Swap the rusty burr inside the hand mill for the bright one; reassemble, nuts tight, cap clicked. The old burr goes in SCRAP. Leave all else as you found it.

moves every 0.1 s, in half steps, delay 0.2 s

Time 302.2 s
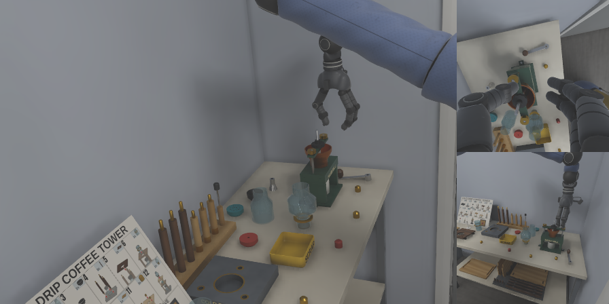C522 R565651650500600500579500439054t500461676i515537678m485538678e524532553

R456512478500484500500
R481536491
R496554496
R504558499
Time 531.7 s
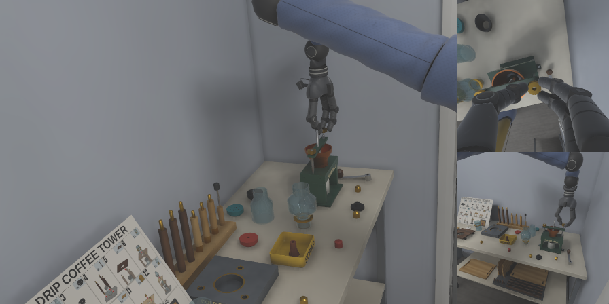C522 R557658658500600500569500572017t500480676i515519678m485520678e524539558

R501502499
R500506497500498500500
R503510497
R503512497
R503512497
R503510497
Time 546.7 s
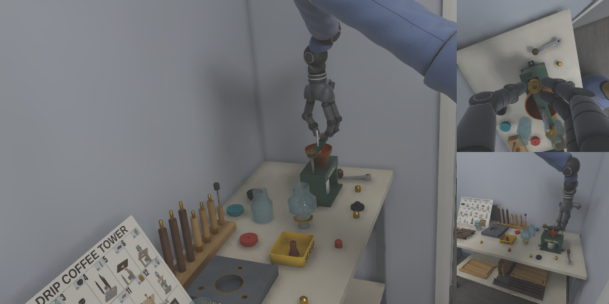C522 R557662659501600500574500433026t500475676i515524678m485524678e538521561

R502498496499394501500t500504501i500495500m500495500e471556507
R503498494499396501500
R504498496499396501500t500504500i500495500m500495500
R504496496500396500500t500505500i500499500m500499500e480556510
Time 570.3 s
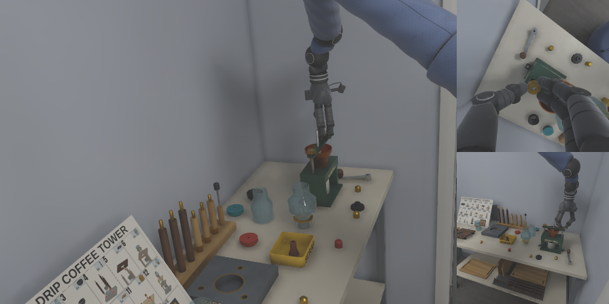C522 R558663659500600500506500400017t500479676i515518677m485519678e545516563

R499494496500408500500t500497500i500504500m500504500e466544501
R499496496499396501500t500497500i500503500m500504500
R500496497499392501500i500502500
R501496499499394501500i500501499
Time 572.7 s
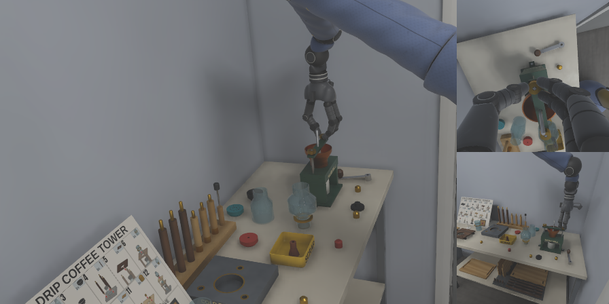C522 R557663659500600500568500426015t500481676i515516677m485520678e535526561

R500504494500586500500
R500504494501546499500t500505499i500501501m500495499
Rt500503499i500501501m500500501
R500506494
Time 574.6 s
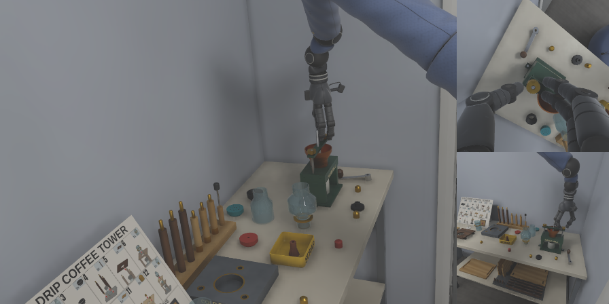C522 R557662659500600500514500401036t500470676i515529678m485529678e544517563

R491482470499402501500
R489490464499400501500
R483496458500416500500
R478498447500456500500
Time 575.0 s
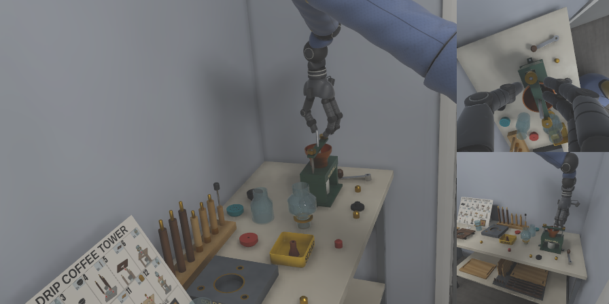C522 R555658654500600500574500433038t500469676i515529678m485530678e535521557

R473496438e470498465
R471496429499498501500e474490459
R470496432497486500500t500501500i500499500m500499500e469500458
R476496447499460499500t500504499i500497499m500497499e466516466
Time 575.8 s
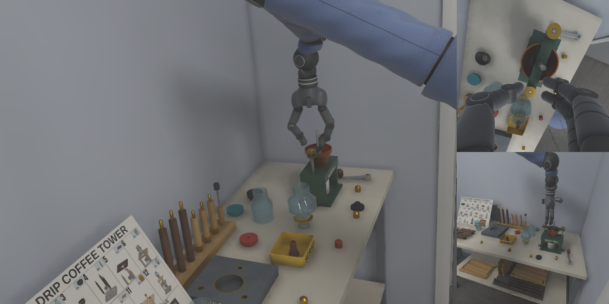C522 R545658632500600501600500492034t500471676i515528677m485528678e516525537

R494516484499430501500t500499501i500500501m500500501e479542500
R499520493500440500500e487538509
R503516497500456500500t500504500i500496500m500495500e492532512
Ri500495500e498522513
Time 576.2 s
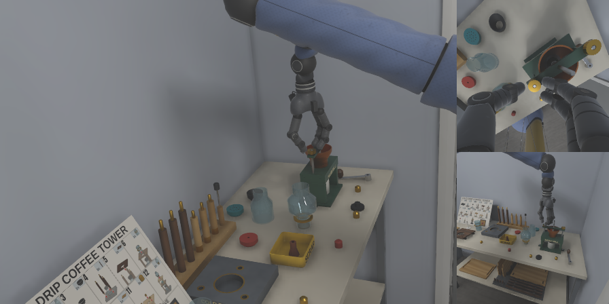C522 R542661628500600500588500548031t500473677i515527678m485527678e509533532

R503498497500496500500t500505500i500495500m500495500
Rt500505500i500495500m500495500
Rt500505500i500495500m500495500
Rt500505500i500499500m500498500
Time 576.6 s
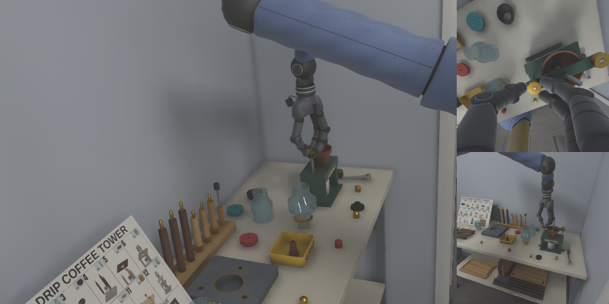C522 R543663628500600500580500560022t500477677i515522678m485522678e507537532

Rt500502499i500498499m500498499
Rt500505498i500495498m500495498
Rt500508496i500492497m500492497
Rt500509496i500492497m500492497
Rt500509497i500492498m500492498
Rt500509497
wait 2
R501496499500536500500
R501496499501574501500
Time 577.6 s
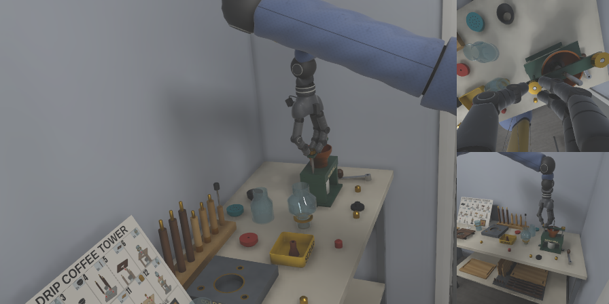C522 R543663628500600500580500559017t500480676i515520678m485520678e507537532

R501496499501592501500e526466520
R501498499500596500500
R501498499500600500500
R501498499501602499500e530466516
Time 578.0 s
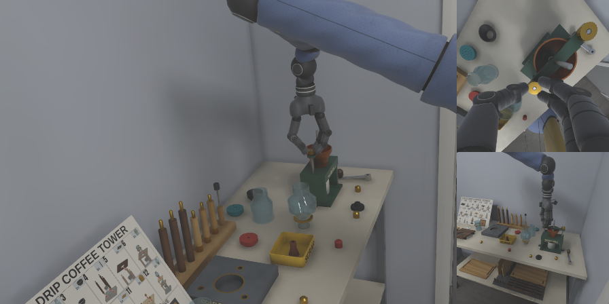C522 R542663629500600500599500511016t500481676i515519678m485520678e510532534

R502498496501602499500
R502498496501604499500i500495498m500490496
R503498497503606500500
R504498496501606501500e541462525
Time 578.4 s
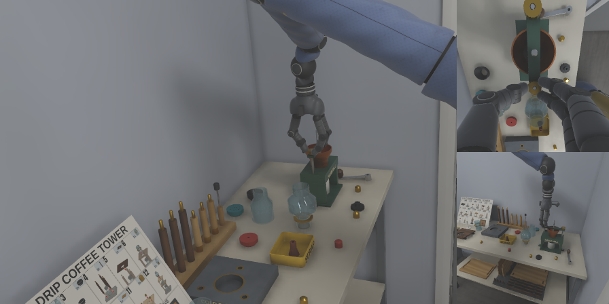C522 R543663629500600500581500441016t500480676i515519678m485519678e516523536

R502498493500604500500
R500498494500604500500
R502500496501584499500i500496499m500494498e534478523
R499500496500544500500
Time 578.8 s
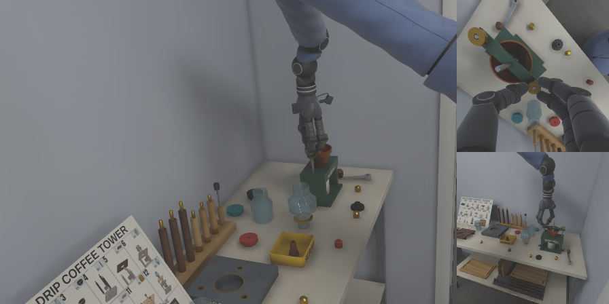C522 R543663629500600500516500401016t500480676i515518677m485518677e524514539

Ri500499500m500492498
hold
hold
R500500494500498500500t500506498i500498499m500497499
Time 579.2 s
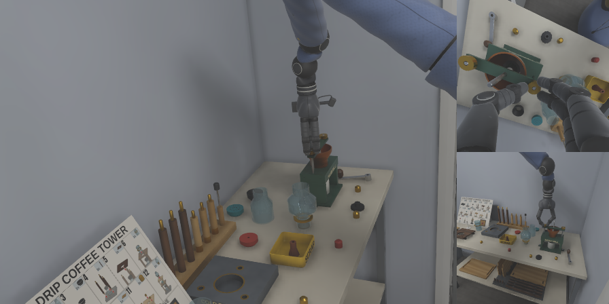C522 R543663629500600500487500401016t500480676i515517677m485519678e529509541

R500498494500490500500t500501500i500499500m500501500
R499498496500462500500t500499500i500501500m500503500
R499496496500432500500t500498500i500502500m500504500
R497496497499408501500t500497500i500503500m500505500
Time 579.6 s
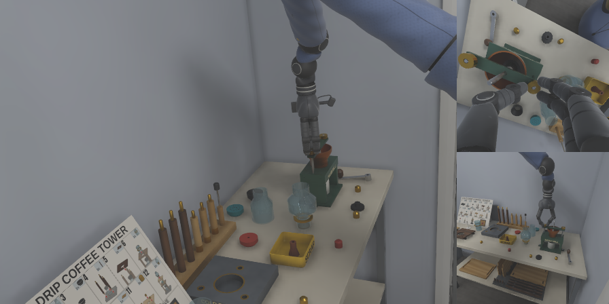C522 R543663629500600500493500400018t500478677i515518677m485519678e529510540

R497496497499398501500t500497499i500503499e466546498
R503496497499396501500m500502500
R503496497499396501500
R503496497500396500500e467548500
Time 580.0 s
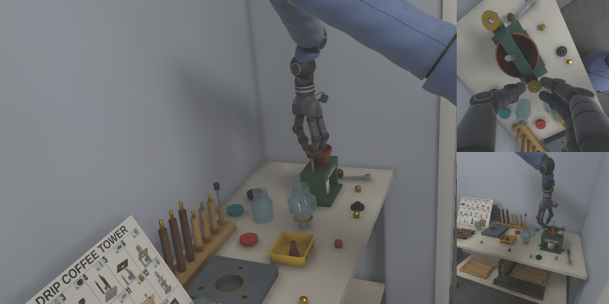C522 R542663629500600500557500418026t500475677i515522677m485524678e521517537

R502498496500398500500i500502501
R502498496499400501500t500504500i500498501m500496500
R502500496499400501500
R503498497499400501500i500497501e480546505
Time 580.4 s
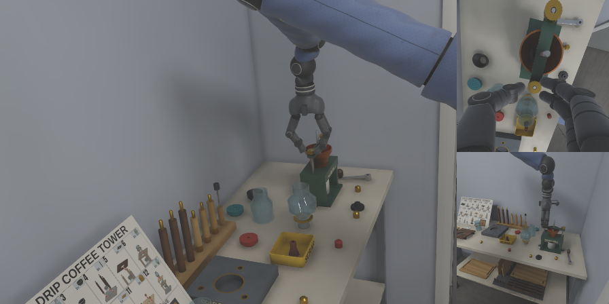C522 R542663629501600500598500480027t500474676i515523677m485524678e514526534

R503498494499400501500t500504500i500496500m500496500
R502496496499418501500i500501500m500501500
Rt500504501
R501498499500508500500t500501500i500496499m500498500
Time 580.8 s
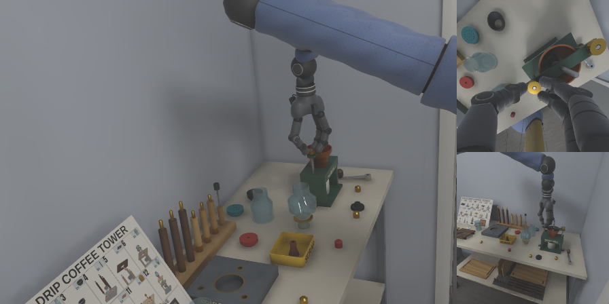C522 R543663628500600500586500550019t500479676i515521678m485520678e508535533

R503498500500550500500t500504498i500493498m500493498e516482515
R503498500500576500500t500507496i500490497m500490497
R501496499501592501500i500494498m500492497
R501496499503598500500i500496499m500493498e526466514
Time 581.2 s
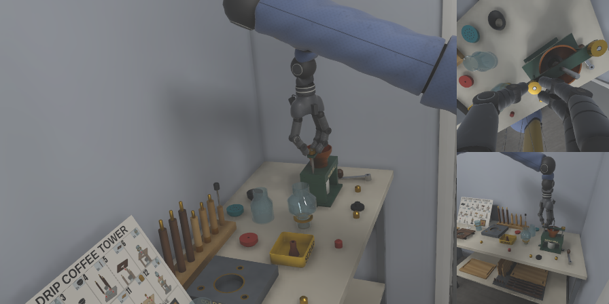C522 R543663628500600500593500538018t500480676i515519678m485520678e508535533

R502496496501600499500
R502498496500602500500m500490497
R503498497501604499500m500491497e533466521
R502500496501604499500
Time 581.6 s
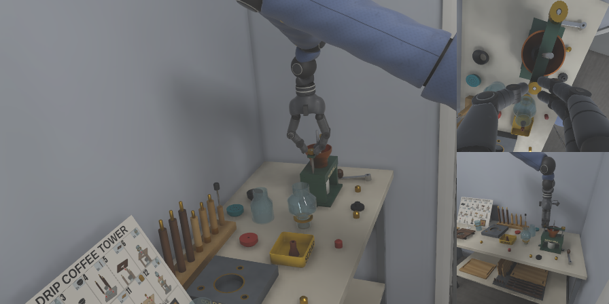C522 R543663629500600500595500468016t500481675i515518677m485520678e514526535

R500500494500606500500t500507498i500499500
R502502496500606500500
R502502496501606499500e541468525
R503504494501602499500t500503499i500501501m500497499
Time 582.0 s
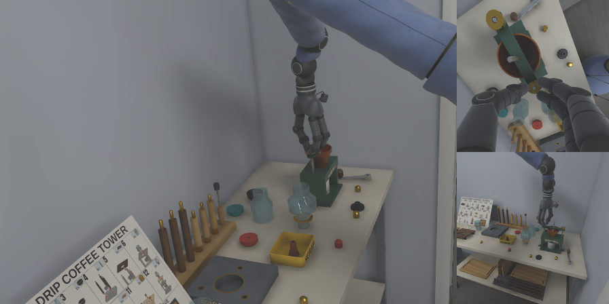C522 R543663629500600500545500411014t500481675i515516677m485519677e521518537

R503504494501568501500t500502500i500501501m500499500
R502504496500528500500
R502504496
hold
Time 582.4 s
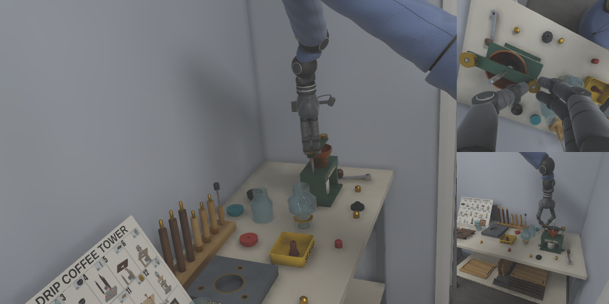C522 R543662629500600500488500401015t500480676i515518677m485517677e529510540

Rm500500501
R503502494t500501500m500501500
R503500494500498500500t500499500
R502500496500472500500t500498500i500502500m500502500
R502500496500438500500t500497500i500503500m500503500
R500500497499418501500t500497500i500504500m500504500
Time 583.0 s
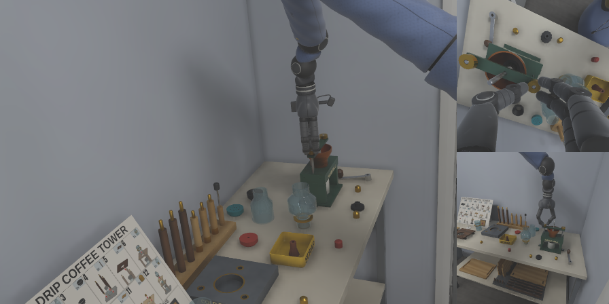C522 R543662629500600500487500401016t500479676i515519678m485518677e528510540

R500498497499414501500e473540503
R503496497499416501500t500498500i500502500
R502496496499416501500t500499500m500502500
R502496496500416500500t500499500i500501500
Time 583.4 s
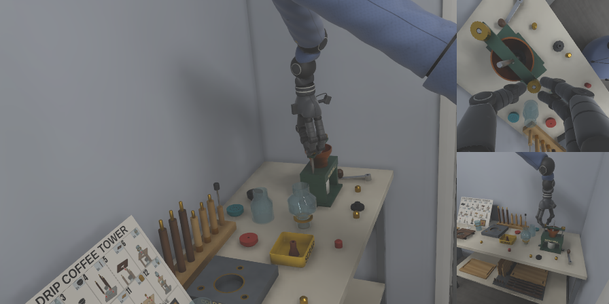C522 R543663629500600500539500408024t500476676i515523678m485521677e522516538

R502498496500418500500t500499500i500501500m500502501e476538500
R502502496499444501500m500502501
R501504499499476501500i500501500
R504504499
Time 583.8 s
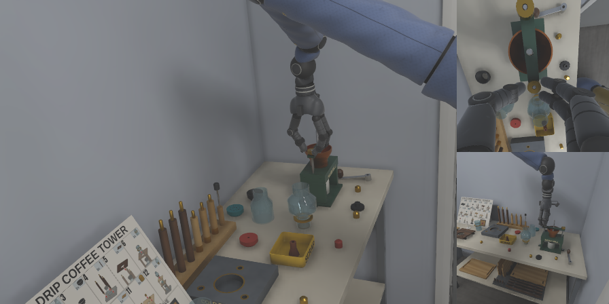C522 R542663629501600500585500448026t500475676i515524678m485523677e516523535

Rt500501500i500498500m500498500
Rt500504500i500495500m500495500
R500496497
Rt500504500i500495500m500495500
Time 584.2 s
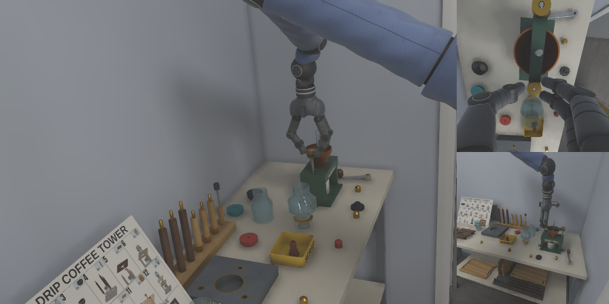C522 R543664629500600500591500458028t500474676i515525678m485524678e515525536

Rt500504501i500499500m500495500
Rt500501501i500500499m500499500
Rt500507497i500493497m500494497
Rt500516493i500485495m500487495
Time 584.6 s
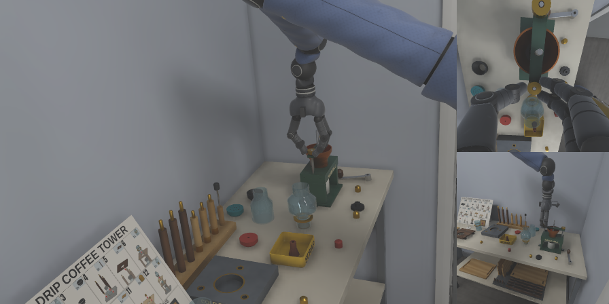C522 R543664629500600500590500457019t500479677i515521678m485519679e515525536

R501498499501502501500t500519491i500483494m500485494
R503496497501518501500i500483494m500485494
R503496497501540499500t500519492i500483494m500484494
R501496499501556499500t500518493i500484495m500485495
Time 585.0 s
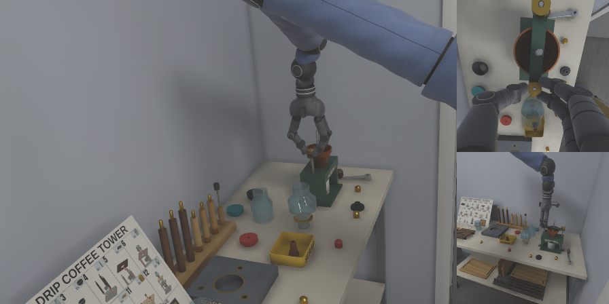C522 R542665629500600500590500455016t500481676i515520677m485518677e515525536

R501496499501562501500t500521491i500484494m500482493
R502498496501564501500t500523489i500483493m500478491
R502498496501564501500t500526487i500483493m500474489
R497498494501544501500i500486494m500473488e520486516
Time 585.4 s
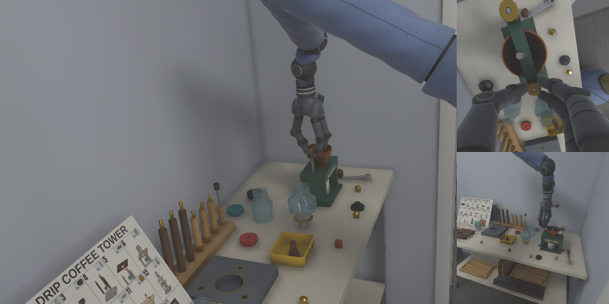C522 R543664630500600500565500424016t500480676i515516677m485521679e518521537

R497496494500520500500
Rm500473488
R496496493501502501500
hold
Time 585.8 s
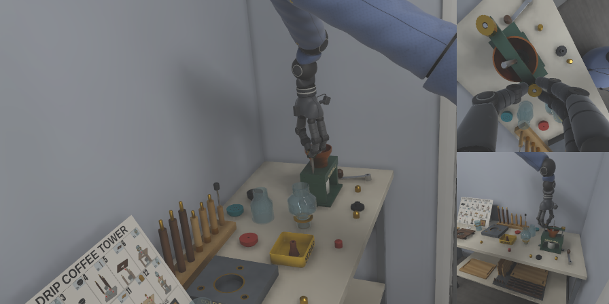C522 R544665630501600499544499410014t500481675i515514676m485521679e522517539

hold
Rt500522490i500489496m500477490
Rt500509497i500495499m500490497
Rt500499500i500501500m500501500
Rt500498500i500502500m500502500
Rt500498500i500503500m500503500
Rt500497500i500504500m500504500
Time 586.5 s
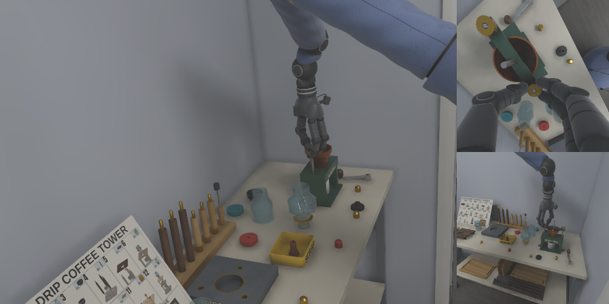C522 R544664630500600500544500410016t500480676i515514677m485521679e522517538

Rt500494500i500511501m500505500
Rt500493500i500512501m500504499
Rt500496500i500510500m500502499
Ri500504500
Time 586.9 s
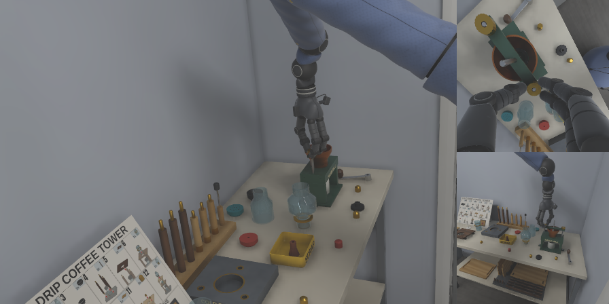C522 R543664629500600500543500410025t500475676i515520677m485526679e522517538

Ri500500501
hold
Ri500498500
Rt500500501
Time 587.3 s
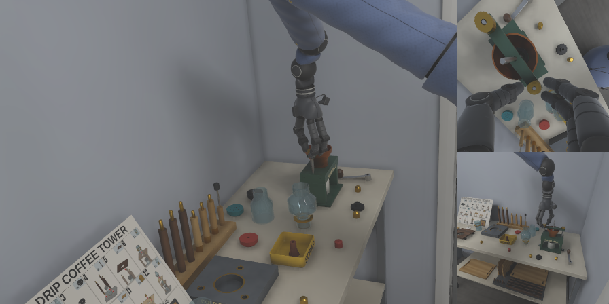C522 R543665629500600500543500410034t500471676i515529678m485527678e522517538

hold
R503494497t500498500i500502500m500502500
R503480497i500503500
R503464497t500498500m500502500
R509448492500494500500
R520440487500488500500t500499500m500501500
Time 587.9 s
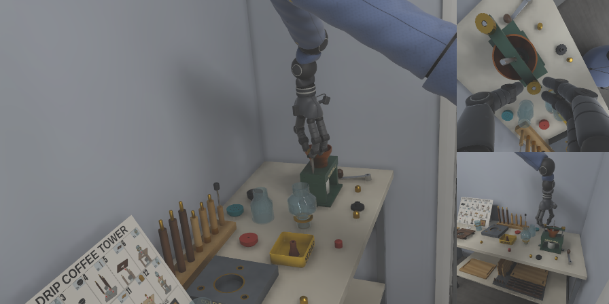C522 R543663629500600500543500410036t500470676i515528678m485529678e522516538

R545458475500476500500
R572488464500462500500e494508500
R585522457499450499500e487530515
R583548457499442499500
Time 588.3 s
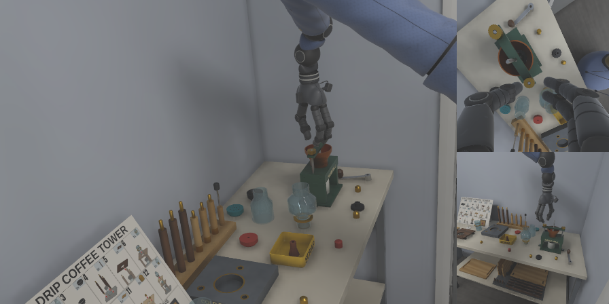C522 R548653626500600500552500414039t500469677i515530678m485530678e523511533

R574570462499438499500
R564584466500436500500
R552594474500436500500
R542598478500438500500e486588550
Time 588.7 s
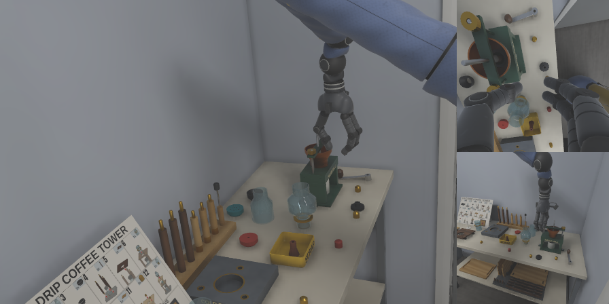C522 R564663618500600500582500442039t500469676i515530678m485530678e518520536

R529598484500446500500
R519594488500456500500
R510574493500470500500
R504550496500484500500
